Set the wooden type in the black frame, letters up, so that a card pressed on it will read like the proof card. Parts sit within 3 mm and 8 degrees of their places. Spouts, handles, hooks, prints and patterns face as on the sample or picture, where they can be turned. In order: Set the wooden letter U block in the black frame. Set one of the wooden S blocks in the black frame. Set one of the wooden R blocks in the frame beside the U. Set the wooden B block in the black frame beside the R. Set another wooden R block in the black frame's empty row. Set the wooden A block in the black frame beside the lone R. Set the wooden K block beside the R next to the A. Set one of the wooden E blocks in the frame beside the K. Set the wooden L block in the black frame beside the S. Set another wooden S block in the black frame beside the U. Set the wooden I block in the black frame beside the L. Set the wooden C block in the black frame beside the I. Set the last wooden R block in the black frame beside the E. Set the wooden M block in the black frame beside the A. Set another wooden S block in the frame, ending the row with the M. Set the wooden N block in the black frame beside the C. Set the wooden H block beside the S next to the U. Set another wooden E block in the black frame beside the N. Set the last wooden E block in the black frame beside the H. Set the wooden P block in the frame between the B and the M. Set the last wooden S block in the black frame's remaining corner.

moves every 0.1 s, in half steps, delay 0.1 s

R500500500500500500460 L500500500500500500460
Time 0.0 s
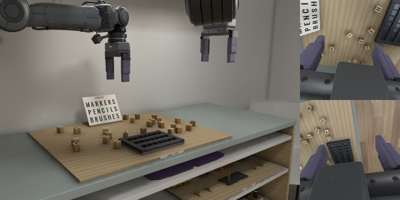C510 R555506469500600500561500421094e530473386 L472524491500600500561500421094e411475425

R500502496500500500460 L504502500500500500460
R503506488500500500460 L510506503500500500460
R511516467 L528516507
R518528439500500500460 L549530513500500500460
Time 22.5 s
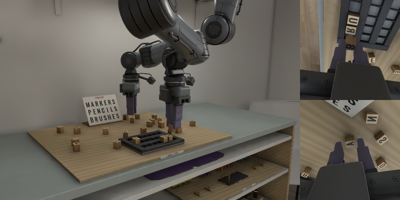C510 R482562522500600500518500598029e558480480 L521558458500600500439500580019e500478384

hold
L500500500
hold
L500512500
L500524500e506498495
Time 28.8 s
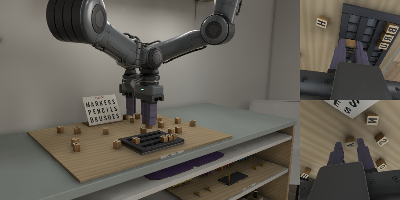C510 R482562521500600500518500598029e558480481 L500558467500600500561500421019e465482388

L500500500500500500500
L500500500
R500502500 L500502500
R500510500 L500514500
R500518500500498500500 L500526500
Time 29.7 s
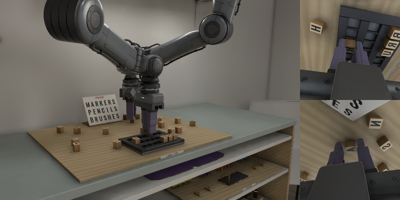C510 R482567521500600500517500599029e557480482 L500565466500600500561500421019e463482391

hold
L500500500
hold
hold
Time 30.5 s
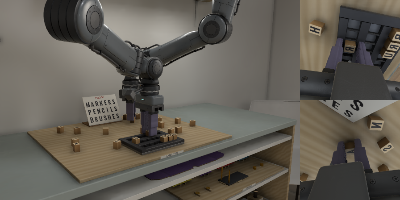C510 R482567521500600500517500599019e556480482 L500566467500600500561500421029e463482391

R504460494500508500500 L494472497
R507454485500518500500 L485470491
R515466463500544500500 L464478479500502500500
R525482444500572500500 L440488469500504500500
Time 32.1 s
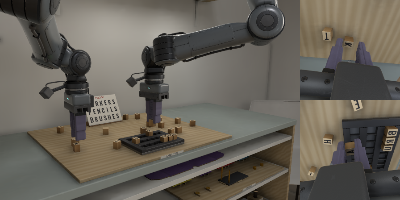C510 R505558472500600500567500426019e581480447 L447561439500600500554500416029e452474362

R505502492500512500500
L498502498
hold
hold
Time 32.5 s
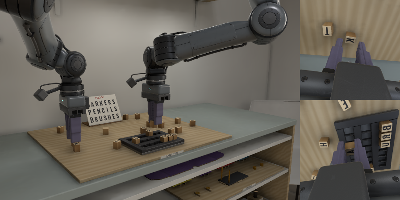C510 R506558470500600500560500420019e581479444 L446562438500600500553500415029e450473361

R502514500 L502510500
R502528500 L502518500
R500532500 L500522500
R498528502 L500520502
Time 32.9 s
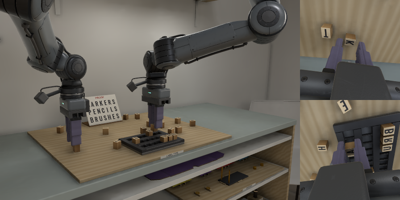C510 R506562470500600500561500421019e580479442 L446565438500600500553500415029e450473361

R500522502 L500514502
R502514498500500500510 L500510498500500500484
hold
hold
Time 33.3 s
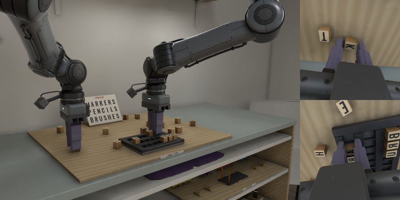C510 R506566470500600500561500421019e578478439 L446568438500600500553500415029e448473362

hold
hold
hold
L500498500
R500492502 L500486500500500500490
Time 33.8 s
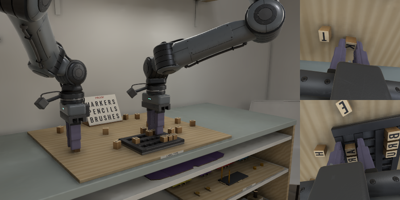C510 R506566470500600500561500421029e578478439 L446568438500600500553500415019e448473362

R500482502 L502472502
R499472506 L510460505
R503470514 L523456510500498500500
R509476535500498500500 L550466526
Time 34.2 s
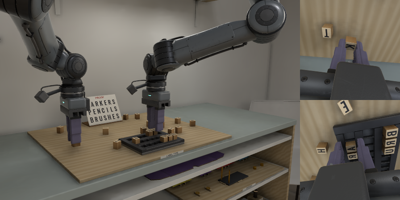C510 R506563471500600500561500421029e580479441 L446562438500600500553500415019e450473361

R513488555500496500500 L579480541498496500500
R516494570500496500500 L602492553500494500500
R518498572500494500500 L610498555500494500500
R516502574500494500500 L612502554500494500500
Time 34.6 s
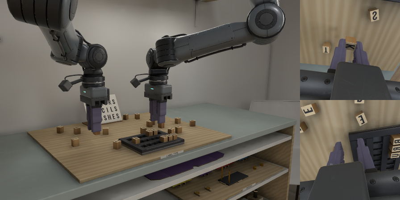C510 R508559482500600500563500422029e581480445 L463557446500600500556500417019e458477366

R516506576500496500500 L612502556500494500500
R514510569500496500500 L602502551
R515512559500496500500 L589504544500496500500
R511512539 L560504529
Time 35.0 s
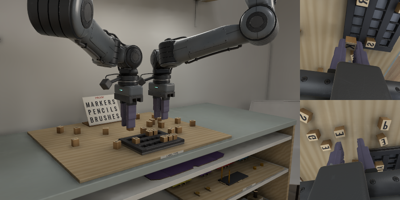C510 R512560498500600500566500425029e578480447 L487557458500600500559500419019e462481378

R504508522 L533502515
L512500505
hold
L500500500
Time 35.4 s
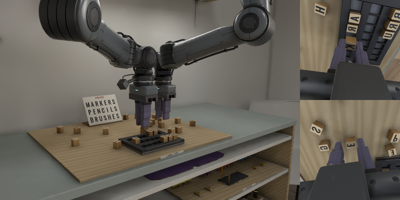C510 R513562504500600500566500425029e575481448 L495558463500600499560500420019e463482384

hold
R500502500 L500502498
R500510500 L500514500
R500518500 L498528500502498500500
R500522500 L498532500
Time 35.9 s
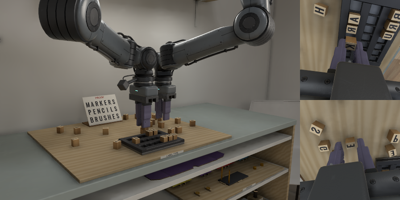C510 R513563504500600500566500425029e575481448 L496559463500600499560500420019e463482385

R500522500 L498530498
R500514500 L500522500
R500508500500500500484 L500512502500500498510
R500504500 L502506500
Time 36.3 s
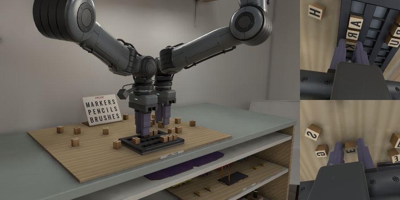C510 R513567504500600500566500425029e572480447 L495566463500600500561500421019e459481387

R500502500
hold
hold
hold
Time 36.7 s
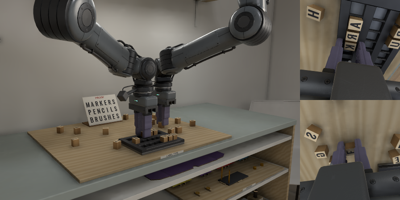C510 R513568504500600500566500425019e572480446 L496566463501600500561500421029e460481387

R500498500 L500498500
R500486500 L500490500
R500472500500498500490 L498482500
R500460498502492500500 L490474501500494500500
R501454494500480500500 L474470504500482502500
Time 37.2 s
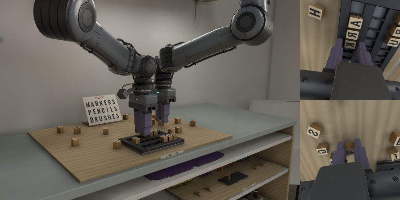C510 R513565504500600500567500426019e574481447 L495564463501600500561500421029e460481386

R499466484500456500500 L439476507500458500500
R496480476500430500500 L403486510500436500500
R491492465500412500500 L383496512498420500500
R489498463500404500500 L376498522500412500500
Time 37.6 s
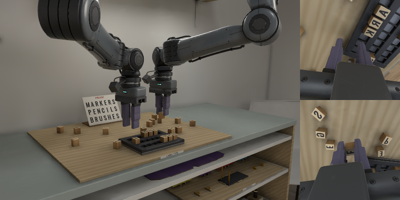C510 R513557500500600500587500451019e583481451 L482559464500600500582500442029e464481380

R487500461500402500500 L379500526500410502500
R484500456498400500500 L381500528500408502500
R482500454498400500500 L387500533500408500500
R478500454500402500500 L392500537500410500500
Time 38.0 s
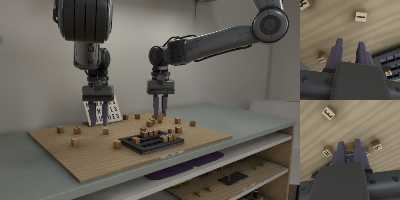C510 R510557491500600500597500525019e590480455 L456559469500600500600500508029e471482384

R476500452500402500500 L398502544500410502500
R472500449498402500500 L402504548500410502500
R468500447498402500500 L414508545500416502500
R467500445500402500500 L428510542500426502500
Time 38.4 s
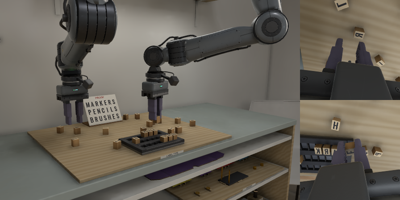C510 R505557480500600500553500585019e591481462 L433560477501600500572499570029e469482398

R465502443500402500500 L453510530500450502500
R463502441498402500500 L474506518500474502500
R463502441498408500500 L492504505500490502500
R466502447498420500500
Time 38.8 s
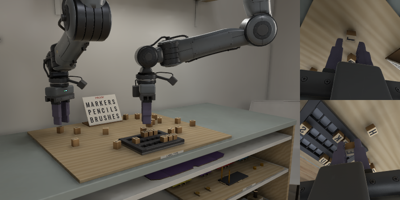C510 R497557468500600500479500598019e585482469 L422562484500600500538500592029e465480409

R477504466498446500500
R486502481500474500500
R495502494500490500500
hold
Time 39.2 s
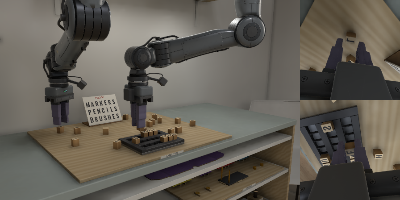C510 R492558460500600500440500580019e577482472 L421562484500600500537500593029e465480409

hold
hold
R500512500 L500510500
R500526500 L500520500
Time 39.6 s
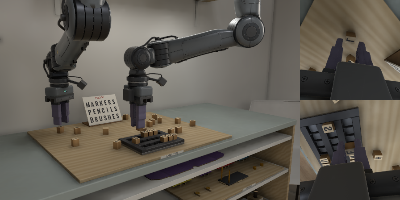C510 R492558460500600500439500579019e577482472 L422562484500600500538500593029e465480409

R500532500 L500522500
R498530502 L498520500
R500522500 L498514500
R500512500500500502510 L500508500500500500484
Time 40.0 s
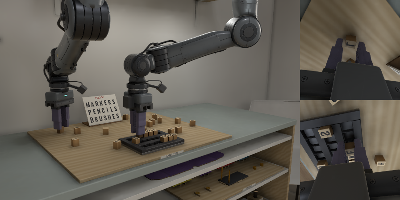C510 R491564460500600500439500579019e575482474 L421567484500600500538500593029e464480411

hold
R500502500
L500500500
hold
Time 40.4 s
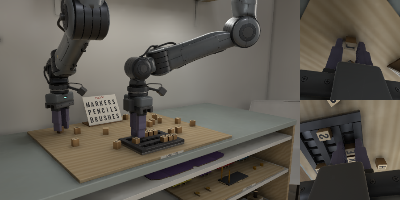C510 R491566459499600500439500579028e575482475 L421568484500600500538500593022e464480411

hold
R500498500 L500500500
R500490500 L500488500
R502482502 L502472500500500500490
R503474508500502500500 L508460497500496500500
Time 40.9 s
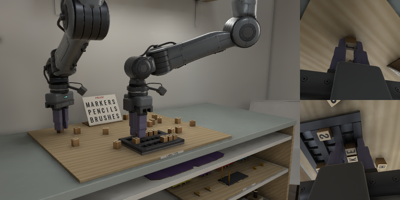C510 R491565459499600500439500579029e575482475 L421567484500600500538500593019e464480411

R506470519500506498500 L521454490500490500500
R513478541500514498500 L552466476500480500500
R519488564500520500497 L579482465500468500500
R527496581500524500500 L602494456500460498500
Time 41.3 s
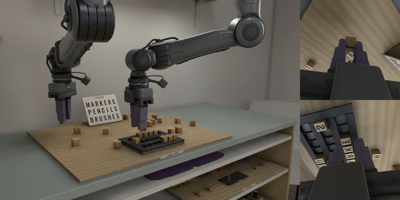C510 R492560464500600500444500583029e579482472 L427558481499600500530500595019e469482404

R529498589500528500500 L609498451500458500500
R526500593500528500500 L611500449500456500500
R526500593502528500500 L611502449500454500500
R526500593502528500500 L613502451500454500500
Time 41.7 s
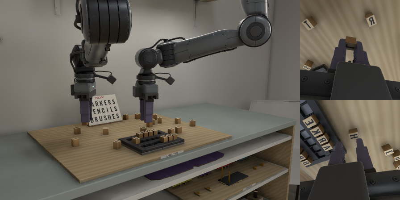C510 R499559483500600499461501592026e583482470 L450557471500600500498500600019e479482388

R528500591500528500500 L611502451498456500500e513492443
R526502591500528500500 L611502449498456498500e510492451
R526506593502528500500e489502515 L609502451500456498500
R525510586502526500500e486500523 L604502455500460500500
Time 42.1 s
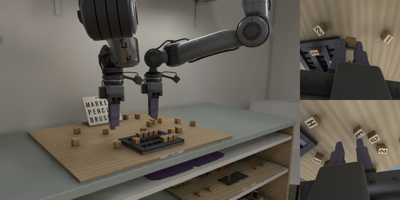C510 R505559504500600499482501598026e583482468 L475557460500600500464500593019e483481376

R524510576500524500500 L590504461500464500500
R514510549500516500500 L559504473500476500500
R508508525502508500500 L533502485498488500500
R501504510 L510502495
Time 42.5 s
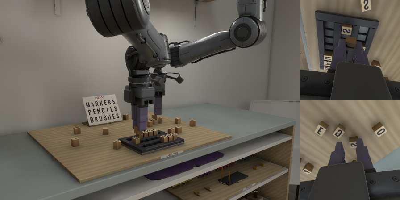C510 R510562520500600499499501600026e580482472 L494558452500600501441500581019e488479371

R500500504
hold
hold
R500510500 L500514500
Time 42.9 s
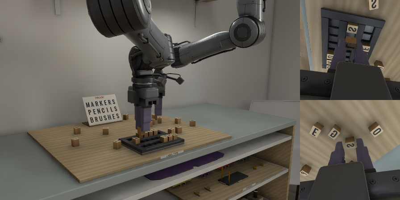C510 R510562521499600500500500600026e580482473 L496558451500600500440500580019e488479371

R500520500498500498500 L500528500
R502522500 L502532500502500500500
R500520500 L500528500
R500516498 L500522498
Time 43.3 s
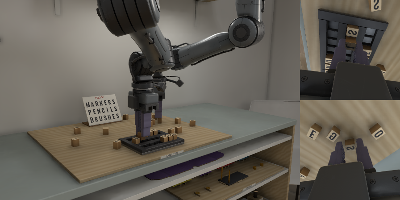C510 R510565521500600500500500600026e579482475 L496563451500600500440500580019e493478371

R498510500502500500487 L500512500500500500510
L498506500
hold
hold
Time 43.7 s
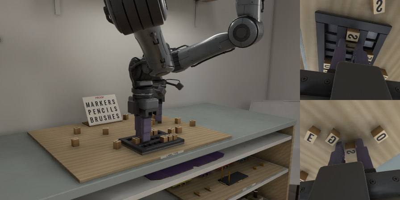C510 R510568521500600500500500600026e580482476 L496566451500600500439500580026e495478371

hold
hold
R500498500 L500498500
R500486500 L500490500
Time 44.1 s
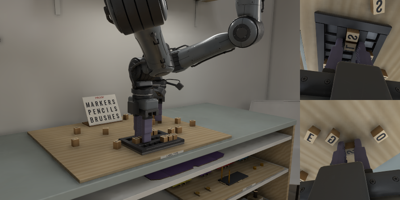C510 R510568521500600500500500600019e580482476 L496566451500600500439500580029e495478371

R500472498498498500490 L500482502
R503460490498496500500 L492474503500508500500
R506454478500494500500 L481470506500522500500
R510466449500486500500 L459476515500550500500
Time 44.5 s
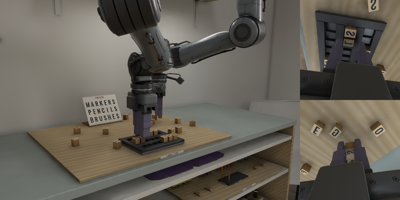C510 R510561519500600500498500600019e580482473 L494562451500600500443500583029e492478371

R515482421500476500500 L438488527500578500500
R515494397500470500500 L427496536500598500500
R512498385500468500500 L426498544500608500500
R503500374500466500500 L429498550500610500500
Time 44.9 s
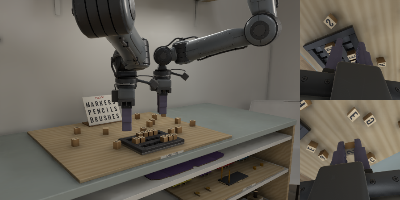C510 R513557501500600500480500598019e589481466 L481559458500600500503500600029e481480372

R493502369498466500500 L437500555500612500500
R487502364498466500500 L447504562500612498500
R482502360498466500500 L452506564500610498500
R479504366500470500500 L462508565500602500500
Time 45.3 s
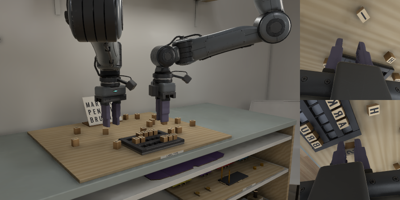C510 R512557471500600500455500589019e597479470 L467560470500600500577500564029e476482381

R474504377500472500500 L471510560500590500500
R481504416498480500500 L482510543500562500500
R488502455498490500500 L492508523500532500500
R496502482 L501504510500514500500
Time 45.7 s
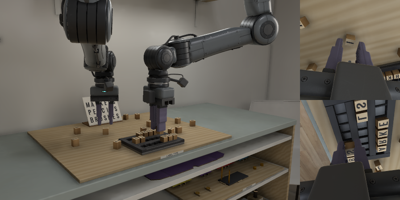C510 R507558449500600500440500580019e590480476 L462562481500600500599500511029e469482395

hold
R500500500
L500502498
R500500500
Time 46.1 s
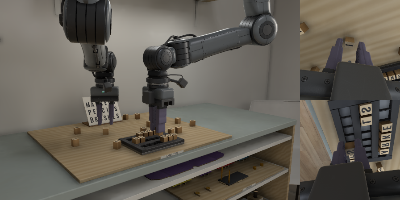C510 R507558447500600500439500579019e589481476 L462562482500600500600500507029e468482396

hold
hold
R498500500
hold
hold
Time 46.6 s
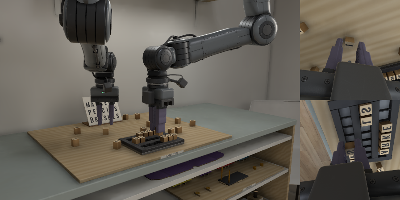C510 R507558447500600500439500579019e588481476 L462562482500600500600500508029e468482396

hold
R502514500 L500510500
R500528500500500502500 L500518500
R500532502 L500522500
R500530502 L500520500
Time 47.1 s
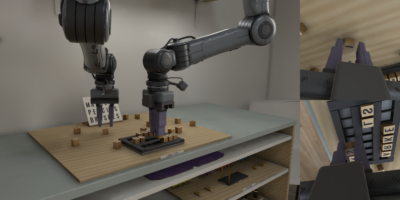C510 R507561447500600500439500579019e587481477 L462564482500600499600500508029e468482397

R500522500 L500516500
R498512500500500500510 L500510500502500500484
R500506502
hold
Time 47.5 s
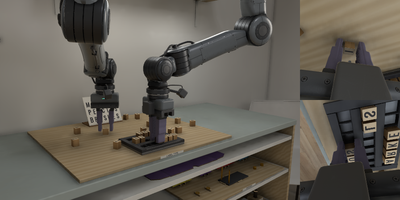C510 R507566447500600500439500579019e586481478 L462568482500600500600500508029e467482398

hold
hold
hold
L500498500
R500490500 L500486500500500500490
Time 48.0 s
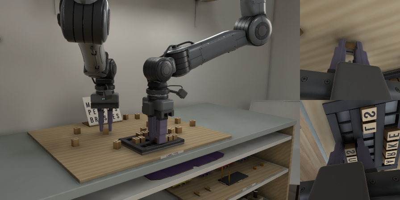C510 R507566448500600500439500579029e585481478 L462568482500600500600500508019e467482397

R500480500500502500500 L500472500
R503474508500506500500 L504460496498504500500
R510472525500514500500 L513454489498510500500
R521478558500532500500 L532466477500522500500
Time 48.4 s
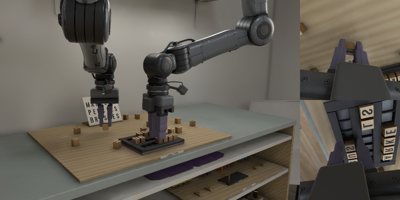C510 R507562448500600500441500581029e588480478 L462562482500600500600500506019e468482396

R531486589500552500500 L549482462500536500500
R539494612500566500500 L562494455500546500500
R542500622500572500500 L566498451500550498500
R541500628500572500500 L569500450498552498500
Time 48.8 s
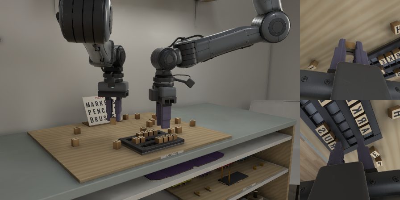C510 R513559466500600500473500596029e599478472 L472557475500600500598500481019e469482387

R541500630500574500500 L569502448498552500500
R543504630502574500500 L569502450500550500500
R543508626502572500500 L567502449500550500500
R538508620502568500500 L562504453500548498500
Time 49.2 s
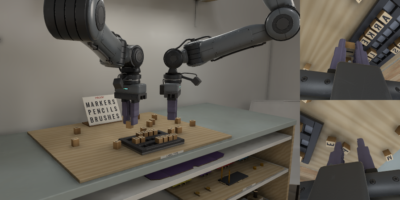C510 R523559495500600500529501596029e600478458 L487557463500600500583500445019e465481380

R531510603500560498500 L554504458500542498500
R520510570500542500500 L536502473500528500500
R509508537502522500500 L519502488500514500500
R501504514502508500500 L508502495
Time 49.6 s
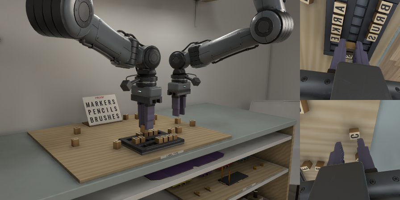C510 R531562516500600499567501575029e590480454 L499558455500600500563500422019e460480378

L502502498498502500500
L500500500
L500500500500500500500
R500502500 L500502500
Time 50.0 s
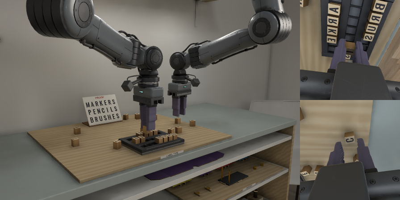C510 R531562518500600500569500572029e589480455 L500558454500600499561499420019e461480378

R500510500 L498514500
R500518502 L500526500
R498522502 L498530502
R498522500 L500530502e482500519
